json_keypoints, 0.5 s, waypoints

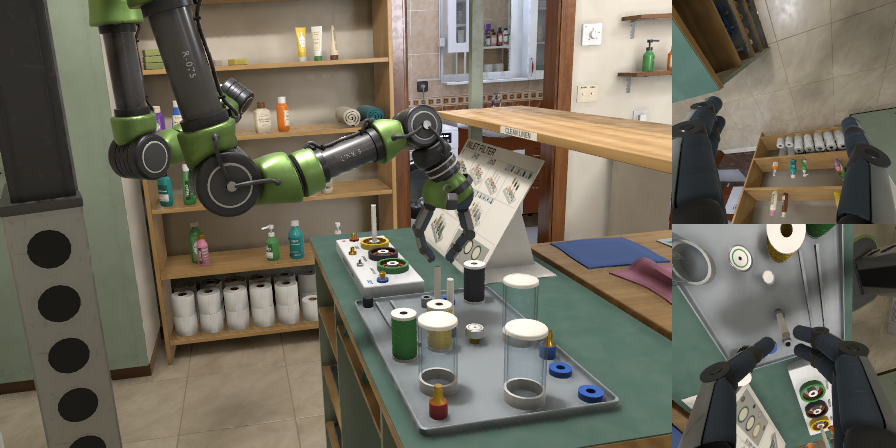R 522 -274 999, -11 6 -99, -89 45 12, 20, tips 0 -19 146, 12 18 146, -12 18 147. L 344 461 1051, 17 10 -98, -78 62 -7, 126, tips 0 75 145, 12 -74 147, -12 -74 147. Base. Camera -96 -1131 1345, 42 87 -26, 90 -44 -5
{"right": {"points": [535.5, -281.0, 1118.0, 540.1, -283.0, 996.4, 504.5, -265.1, 1001.4], "thumb": [0.0, -19.1, 145.7], "index": [11.5, 18.2, 146.3], "middle": [-11.5, 18.1, 146.5]}, "left": {"points": [324.4, 449.1, 1169.0, 287.1, 506.3, 1046.2, 401.5, 416.0, 1056.3], "thumb": [0.0, 75.2, 145.4], "index": [11.5, -74.1, 146.5], "middle": [-11.5, -74.1, 146.5]}, "base": [0.0, 0.0, 0.000]}

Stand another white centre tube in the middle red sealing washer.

{"right": {"points": [535.6, -280.8, 1079.1, 540.1, -282.9, 957.6, 504.8, -265.2, 962.5], "thumb": [0.0, -19.4, 145.8], "index": [11.5, 17.4, 145.9], "middle": [-11.5, 18.1, 146.3]}, "left": {"points": [324.5, 448.8, 1169.0, 287.2, 506.0, 1046.2, 401.7, 415.8, 1056.3]}}
